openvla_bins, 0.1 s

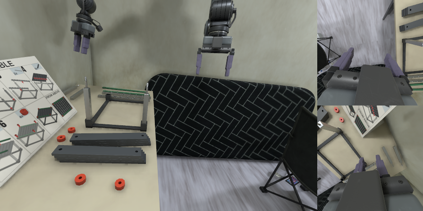R -383 -271 697, -27 93 24, -92 -32 22, 34. L 204 -127 542, -8 98 19, -95 -13 28, 94. Base. Camera 381, 12 -91 -40

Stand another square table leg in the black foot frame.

128 128 128 128 128 128 93 128 128 128 128 128 128 255 128 128 128
